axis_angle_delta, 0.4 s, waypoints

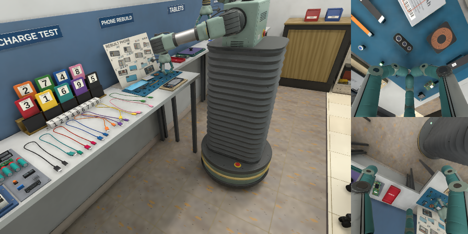R 380 -247 1081, 0 0 -100, 0 100 0, 142, tips 0 -82 147, 71 41 147, -71 41 147. L 531 116 824, 0 0 -100, 98 -21 0, 8, tips 0 12 132, 11 -6 133, -10 -5 133. Base. Camera -298 1200 1310, 49 -68 -54, -84 -54 -8

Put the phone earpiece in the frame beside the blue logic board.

right position: 0.0 0.0 0.0; rotation: -1.00 -0.04 -0.06 0.1
left position: -9.6 11.2 1.3; rotation: 0.00 0.00 -1.00 11.7; gripper: 0.0; thumb: 0.0 -0.2 -0.2; index: -0.4 0.2 -0.2; middle: 0.5 0.2 -0.3
base: 0.0 0.0 0.0
